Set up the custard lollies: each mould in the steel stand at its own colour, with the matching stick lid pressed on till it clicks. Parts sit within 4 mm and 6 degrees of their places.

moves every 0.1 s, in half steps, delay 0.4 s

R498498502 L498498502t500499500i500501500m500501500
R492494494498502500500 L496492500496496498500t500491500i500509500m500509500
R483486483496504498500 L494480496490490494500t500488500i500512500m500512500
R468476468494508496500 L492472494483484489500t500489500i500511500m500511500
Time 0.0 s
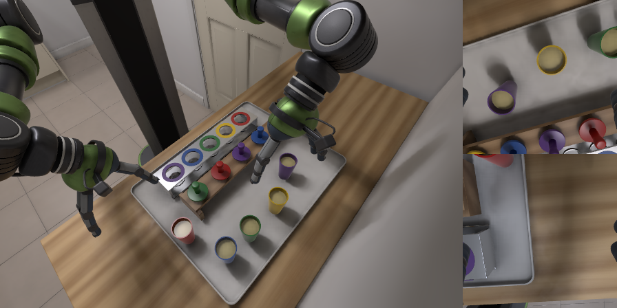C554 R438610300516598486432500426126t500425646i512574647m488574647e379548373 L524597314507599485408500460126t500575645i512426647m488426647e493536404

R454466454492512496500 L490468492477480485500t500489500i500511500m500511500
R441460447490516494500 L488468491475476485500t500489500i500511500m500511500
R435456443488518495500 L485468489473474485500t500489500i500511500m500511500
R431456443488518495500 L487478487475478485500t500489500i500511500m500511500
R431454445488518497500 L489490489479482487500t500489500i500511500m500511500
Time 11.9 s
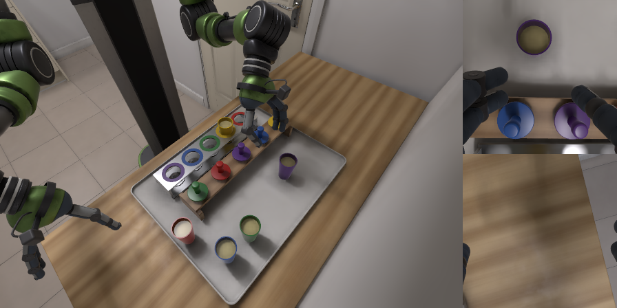C554 R416618280516594469419494442126t500425646i512574647m488574647e371572371 L522607340528591470427500431057t500538645i512463647m488464646e475578437

hold
hold
hold
L498500502
hold
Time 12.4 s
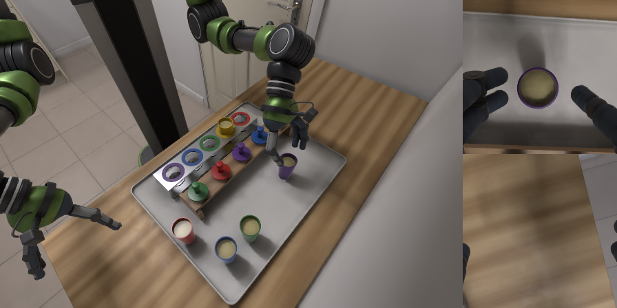C554 R416618280516594469419494442126t500425646i512574647m488574647e371572371 L531613333529591471428500430057t500538645i512463647m488464646e478577432

hold
hold
L498500502
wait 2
L498512500
L498526502
L498540502
L498544502
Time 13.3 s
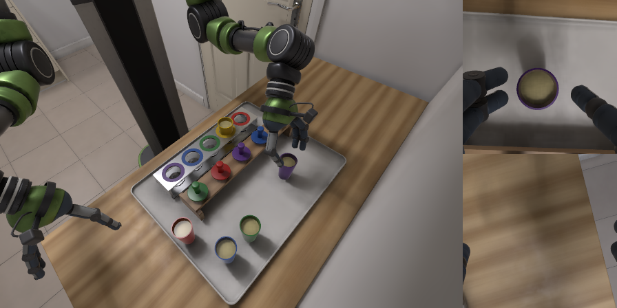C554 R416618280516594469419494442126t500425646i512574647m488574647e371572371 L531613333529591471428500430057t500538645i512463647m488464646e478577432

L500540502
L500534502
hold
L498510502
L498502502
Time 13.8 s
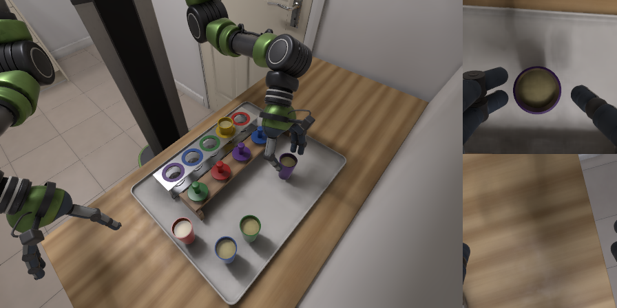C554 R416618280516594469419494442126t500425646i512574647m488574647e371572371 L531620333529591471428500430057t500538645i512463647m488464646e478577433

hold
hold
hold
hold
L500498502
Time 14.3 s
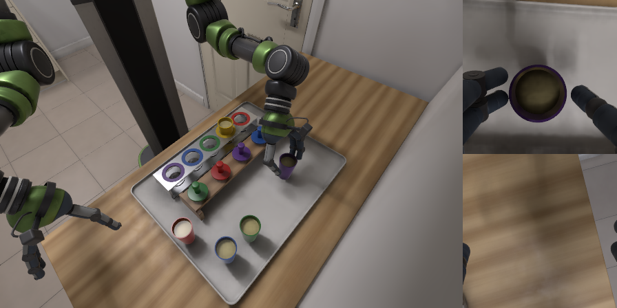C554 R416618280516594469419494442126t500425646i512574647m488574647e371572371 L531624333529591471428500430057t500538645i512463647m488463646e478577433

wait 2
Lt500495500i500505500m500505500
hold
L500498500t500495500i500505500m500505500
Lt500495500i500505500m500505500
Lt500495500i500505500m500505500
Lt500495500i500505500m500505500
Lt500495500i500505500m500505500
Lt500495500i500505500m500505500
Lt500499500i500502500m500501500
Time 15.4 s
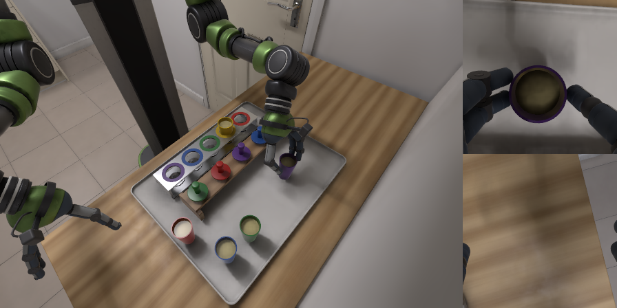C554 R416618280516594469419494442126t500425646i512574647m488574647e371572371 L531623333529591471428500430045t500531645i512469647m488469646e478577433

Lt500495499i500504499m500503499
Lt500491497i500507498m500506498
Lt500490497m500507498
L500488502t500489497i500508498m500508498
L498470502t500490498
L494444502
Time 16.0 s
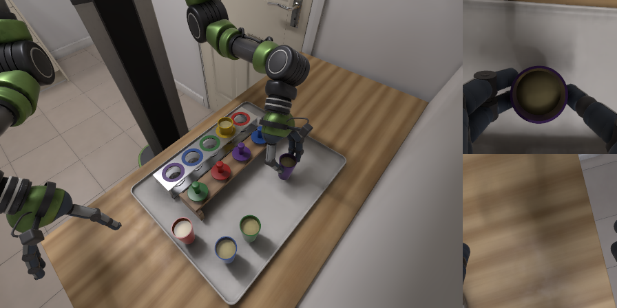C554 R416618280516594469419494442126t500425646i512574647m488574647e371572371 L531623333529591471428500430037t500527645i512473647m488473646e478577433

L482418501i500509498
L462404502500502500500
L438400501
L412408500500504500500
L392422499500506502500
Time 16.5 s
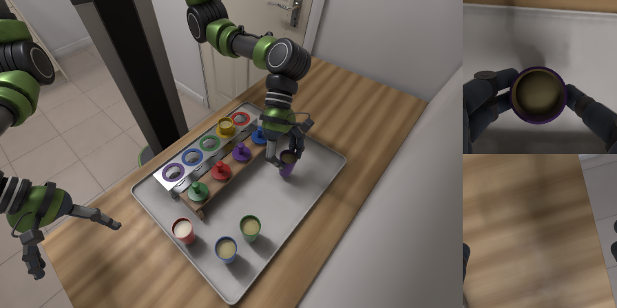C554 R416618280516594469419494442126t500425646i512574647m488574647e371572371 L530616333529591471428500430036t500526645i512473647m488473646e478577433

L380440498500506502500
L372456498502506502500
L368470498502508502500
L366480499
L366490499500508502500
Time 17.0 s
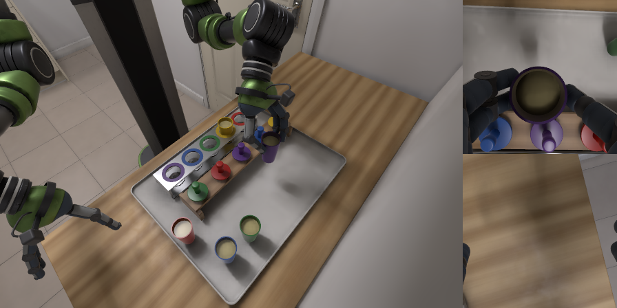C554 R416618280516594469419494442126t500425646i512574647m488574647e371572371 L512599332528591470426500432036t500527645i512473647m488473646e473578434

L364498499500508502500
L364510499500508502500
L366518499500506500500
L372532498500506500500
L380546500500506502500
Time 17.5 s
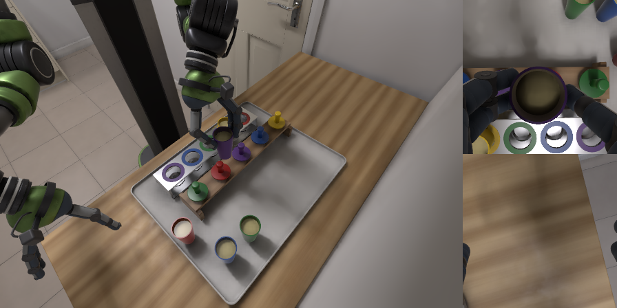C554 R416618280516594469419494442126t500425646i512574647m488574647e371572371 L488595332526592470424500436036t500527645i512473647m488473646e467579436

L402554499
L432556501
L462546502
L484528503
hold
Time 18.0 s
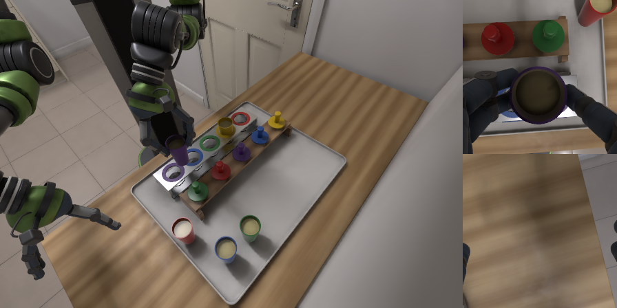C554 R416618280516594469419494442126t500425646i512574647m488574647e371571371 L461601331525592469421500439036t500527645i512473647m488473646e462580440

hold
hold
hold
L500514502
L500530502500500498500
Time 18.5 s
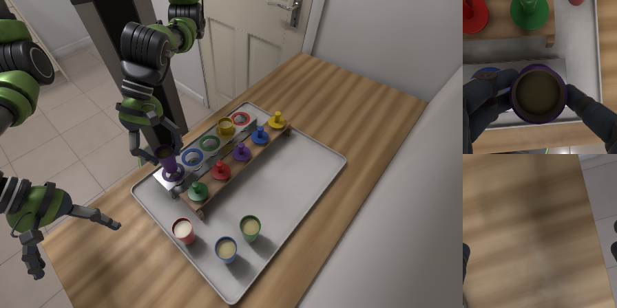C554 R416618280516594469419494442126t500425646i512574647m488574647e371571371 L454608330524592469420500439036t500527645i512473647m488473646e461580442

L500546502
L500554502
L500552504
L500542504
L500532504
L500524502
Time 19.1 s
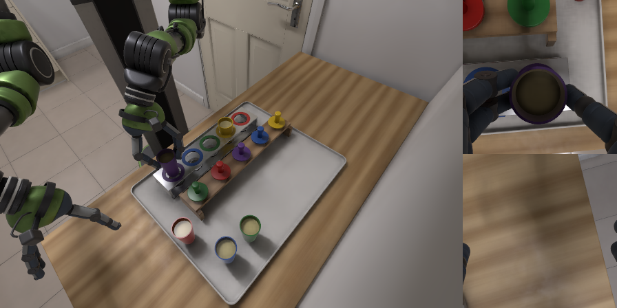C554 R416618280516594469419494442126t500425646i512574647m488574647e371571371 L454615330524592469420501439036t500527645i512473647m488473646e461580443

L500514502
hold
hold
hold
hold
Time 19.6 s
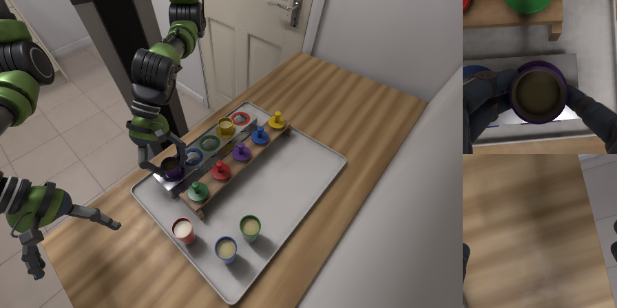C554 R416618280516594469419494442126t500425646i512574647m488574647e371571371 L454622330525592469420501439036t500527645i512473647m488473646e461581444

Lt500493498i500506498m500506499
L500496502t500498500i500502500m500502500
L500492502t500501500i500499500m500499500
L500486502t500502500i500498500m500498500
L500472500t500503500i500497500m500497500
L504458498t500504500i500496500m500496500
L519446487500504498500t500509500i500492500m500491500
L541442472500508498500
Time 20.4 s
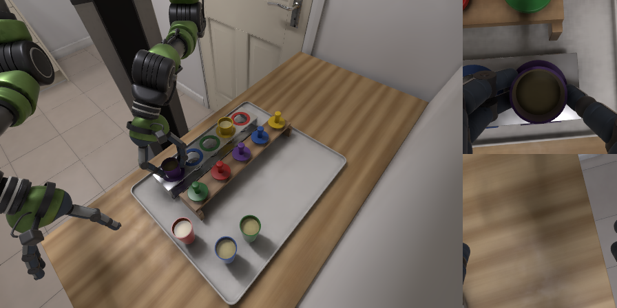C554 R416618280516594469419494442126t500425646i512574647m488574647e371571371 L454621330524592469420501439040t500528646i512472647m488472647e461581444

L566448453498514498500m500495500
L585456436496518500500
L599470427496522500500
L604478423496524498500
L606486421496526498500
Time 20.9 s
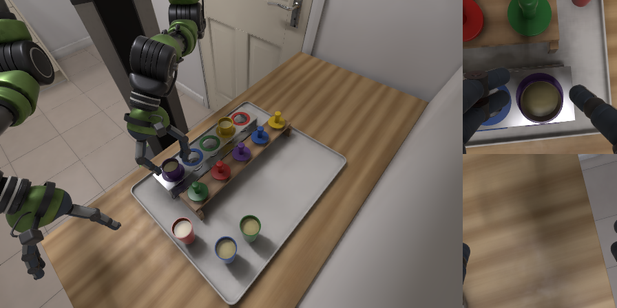C554 R416618280516594469419494442126t500425646i512574647m488574647e371571371 L458613327524592468419501442056t500537646i512464647m488464647e461580441

L606490421496528498500
L606496423496528498500
L606502423496526498500
L602510425496524498500
L597518429496520500500
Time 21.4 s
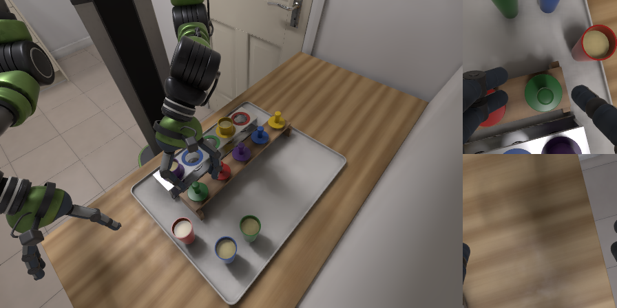C554 R416618280516594469419494442126t500425646i512574647m488574647e371572371 L480607310518591462409500458058t500538646i512463647m488463647e469575422

L575524444496514500500
L554526463498508500500
L529520483
L512510493
hold
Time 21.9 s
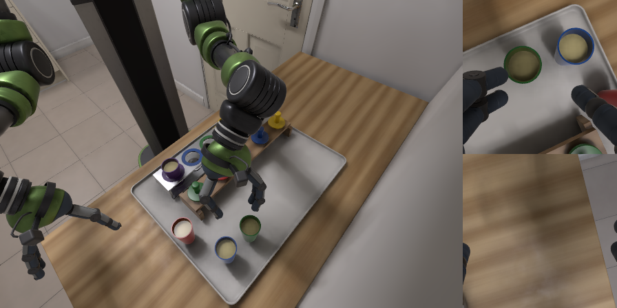C554 R416618280516594469419494442126t500425646i512574647m488574647e371572371 L500610294512590457404500473058t500538646i512463647m488463647e481563404

hold
hold
hold
L500512502
L500526502
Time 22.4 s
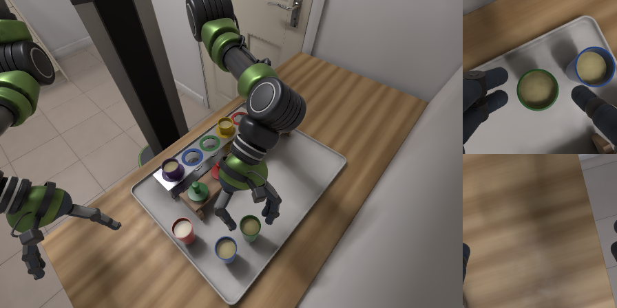C554 R416618280516594469419494442126t500425646i512574647m488574647e371572371 L504613291511589457403500475058t500538646i512463647m488463647e483560401

L500540504
L500544504
L500542504
L500532502
L498520502
hold
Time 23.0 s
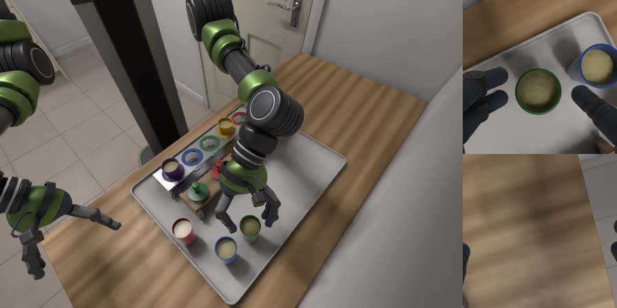C554 R416618280516594469419494442126t500425646i512574647m488574647e371572371 L504619291511589457403500475058t500538646i512463647m488463647e484560400

L498502504
hold
hold
Lt500496500i500504500m500504500
Lt500495500i500505500m500505500
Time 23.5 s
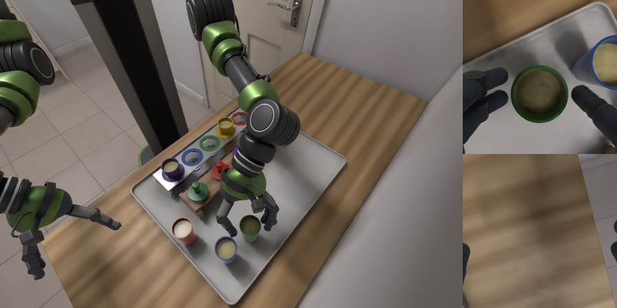C554 R416618280516594469419494442126t500425646i512574647m488574647e371572371 L504623291511589457403500475058t500538646i512463647m488463647e484559400

Lt500495500i500505500m500505500
Lt500495500i500505500m500505500
Lt500495500i500505500m500505500
Lt500495500i500506500m500505500
Lt500495500i500506500m500505500
Lt500495500i500506500m500505500
Lt500499500i500501500m500502500
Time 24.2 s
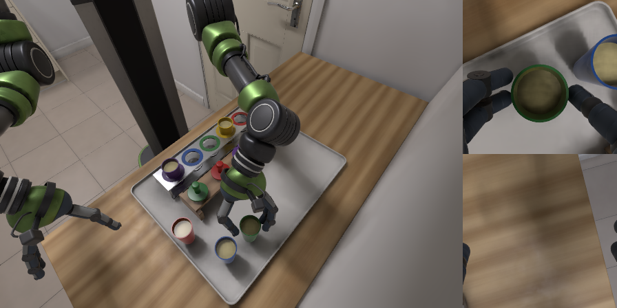C554 R416618280516594469419494442126t500425646i512574647m488574647e371572371 L504623291511589457403500474046t500532646i512469647m488469647e484559400

Lt500496499i500503499m500503499
Lt500492497i500506498m500505498
Lt500489497i500508498m500507498
L500496502i500508498
L500480502m500508498
L498458504
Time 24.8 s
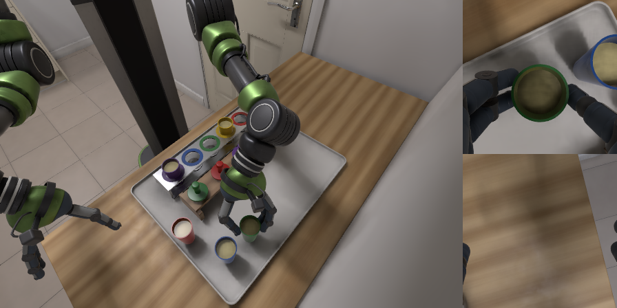C554 R416618280516594469419494442126t500425646i512574647m488574647e371572371 L504623291511589457403500474038t500528646i512474647m488473647e484559400

L495428512500492500500
L489406523500484500500
L480396543500472500500
L471398563500462500500
L464414578500456500500
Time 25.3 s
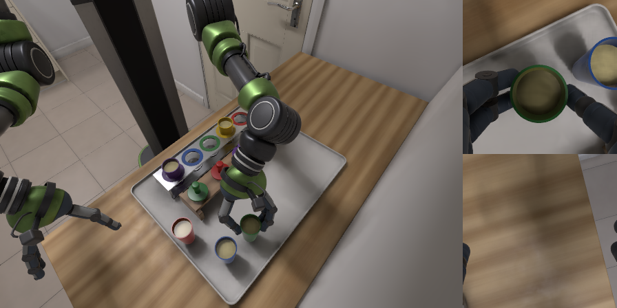C554 R416618280516594469419494442126t500425646i512574647m488574647e371572371 L504621291511589457403500475036t500527645i512474647m488473646e484560400

L462430586500454500500
L460446588500454502500
L460458590500454502500
L460470590500454502500
L460478590502454500500
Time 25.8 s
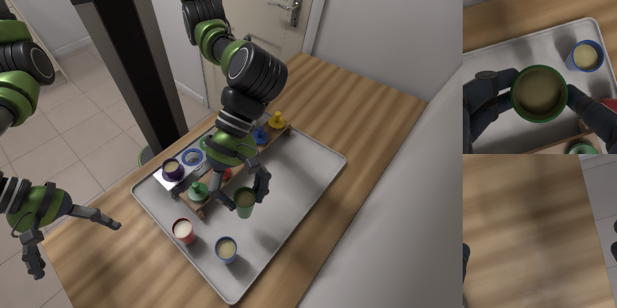C554 R416618280516594469419494442126t500425646i512574647m488574647e371572371 L500601302521589461412500453036t500527645i512474647m488473646e475570414

L460484590502454500500
L460490590500454500500
L460498592500454500500
L461506594500454500500
L459516596500454500500
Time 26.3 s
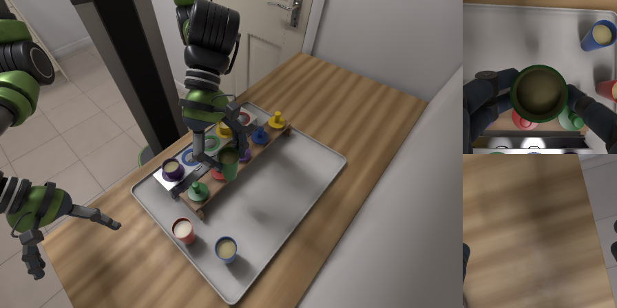C554 R416618280516594469419494442126t500425646i512574647m488574647e371572371 L492593320532590470432500427036t500527645i512474647m488473646e467577429

L457528598500454502500
L459546598502456502500
L462562590502460500500
L473566567500470500500
L482562543500482500500
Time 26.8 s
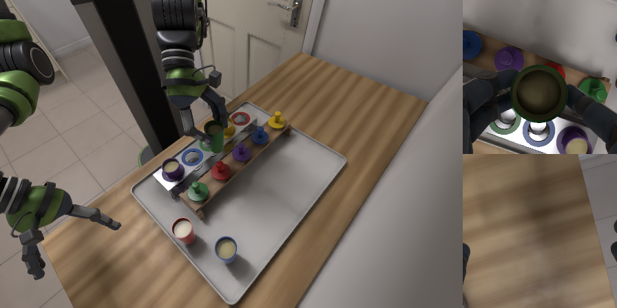C554 R416618280516594469419494442126t500425646i512574647m488574647e371571371 L484594340540590482459500409036t500527645i512474647m488473646e462581446

L491542522
hold
hold
hold
L500500502
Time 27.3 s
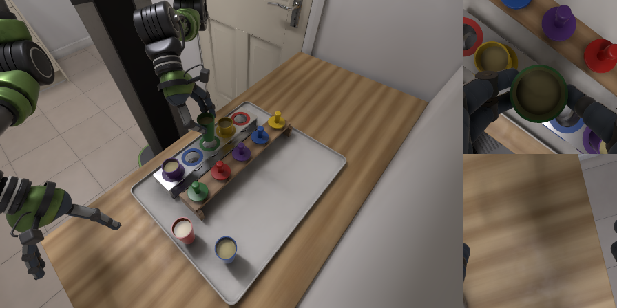C554 R416618280516594469419494442126t500425646i512574647m488574647e371571371 L478606354542590492481500402036t500527645i512474647m488473646e462581459

hold
L500506502
L500522502500500498500
L500538502
L500552502502500496500
L500554502
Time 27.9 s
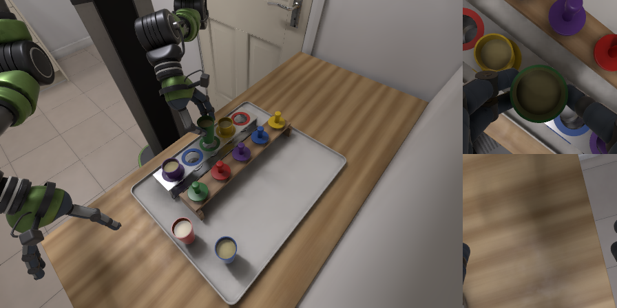C554 R416618280516594469419494442126t500425646i512574647m488574647e371571371 L477609355542590492481500402036t500527645i512474647m488473646e462581460

L500548504500500498500
L498538504
L498528504
L498518502i500509497
L500510502
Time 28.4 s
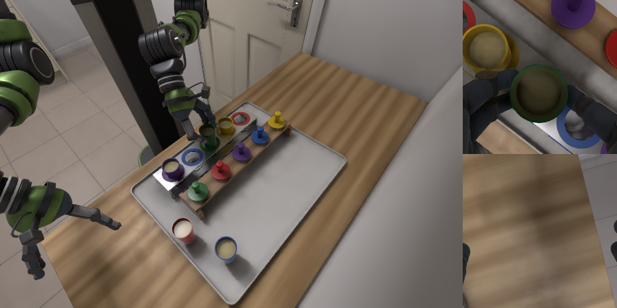C554 R416618280516594469419494442126t500425646i512574647m488574647e371571371 L478618355544589493482501402036t500527645i512474647m488473646e462581461

hold
hold
Lt500493499i500506499m500506499
L500498502t500498500i500502500m500502500
L500494502t500501500i500499500m500499500
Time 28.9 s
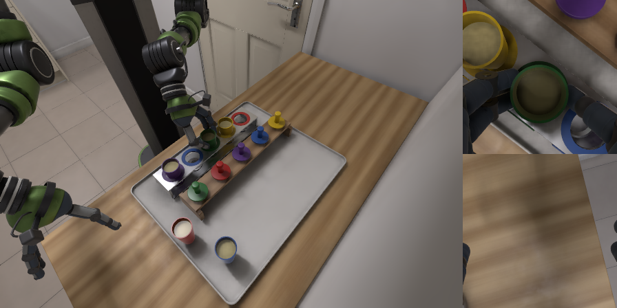C554 R416618280516594469419494442126t500425646i512574647m488574647e371571371 L477622355544589492482501402036t500527645i512474646m488474646e462581462

L500488502t500502500i500498500m500498500
L500470500t500503500i500497500m500497500
L500450498t500504500i500496500m500496500
L503426484500504500500t500509500i500491500m500492500
L506408464500508500500t500507500
L511406437500514500500
L516412413500518500500
